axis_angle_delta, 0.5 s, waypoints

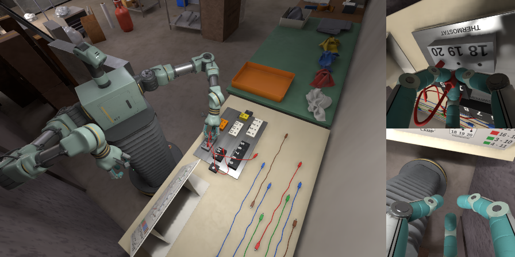R 436 -122 299, 0 0 -100, -1 -100 0, 23, tips 0 -20 147, 17 10 146, -17 9 146. L 435 350 83, 30 -41 -86, -50 70 -51, 10, tips 0 16 146, 11 -2 143, -12 -2 143. Base. Camera 886 11 947, -53 27 -80, 57 81 -10

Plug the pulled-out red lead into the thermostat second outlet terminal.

right position: 0.0 0.0 0.0; gripper: 2.3; thumb: 0.0 0.0 0.0; index: 0.0 0.0 0.0; middle: 0.0 0.0 0.0
left position: 0.1 -0.1 0.0; gripper: 0.0; thumb: 0.0 -0.4 -0.2; index: -1.6 0.4 -0.9; middle: 1.6 0.3 -0.9
base: 0.0 0.0 0.0
